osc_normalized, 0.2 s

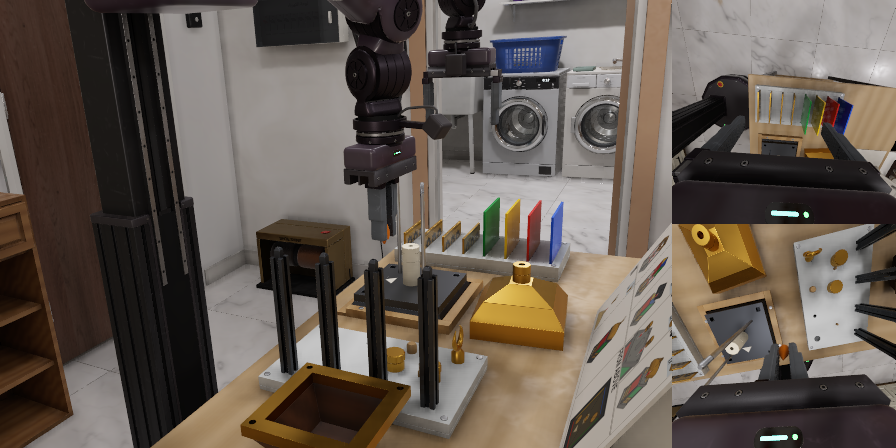R 434 -87 125, 0 0 -100, -12 -99 0, 13. L 433 278 227, 0 0 -100, 100 0 0, 110. Base. Camera 758 -798 376, -47 83 -29, 88 47 -6

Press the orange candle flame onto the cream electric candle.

[-0.008, 0.290, -0.003, 0.000, 0.000, 0.000, 1.00, 0.002, 0.006, -0.002, 0.000, 0.000, 0.000, -1.00, 0.000, 0.000, 0.000]
